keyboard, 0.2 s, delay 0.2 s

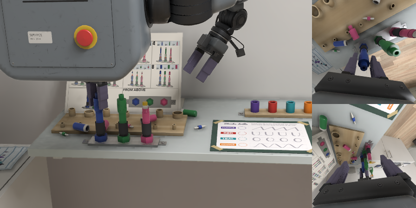R 105 422 1488, -58 79 -19, 32 0 -95, 94. L -195 490 1431, 1 100 0, 70 -1 -72, 39. Base. Camera 621, -1 33 94, 100 4 0

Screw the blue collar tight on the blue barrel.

L> q23
